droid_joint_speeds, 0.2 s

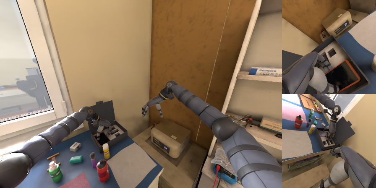R joints 91 33 -67 56 105 -85 -47, 655 -201 971, 0 0 -100, 31 95 0, 96, tips 15 -12 123, 21 106 124, 4 106 125, -13 107 122, -28 104 102. L joints 83 19 -76 46 94 -68 -36, 705 118 821, -6 10 -99, -52 85 11, 47, tips 16 0 124, 21 -62 125, 4 -62 125, -12 -90 122, -27 -92 108. Torso joints 552. Base. Camera 142 -19 1306, 93 -19 -33, -20 -98 0

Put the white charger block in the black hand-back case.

[0.00, 0.01, 0.00, 0.02, 0.00, 0.00, 0.01, 0.00, 0.000, 0.000, 0.000, 0.000, 0.000, 0.000, 0.000, 0.000, 0.000, 0.000, 0.000, 0.000, 0.000, 0.000, 0.000, 0.18, 0.23, -0.04, 0.56, -0.25, 0.06, 0.64, 0.51, 0.000, 0.000, 0.000, 0.000, 0.000, 0.000, 0.000, 0.000, 0.000, 0.000, 0.000, 0.000, 0.000, 0.000, 0.000, 0.000, 0.000, 0.000, 0.00]
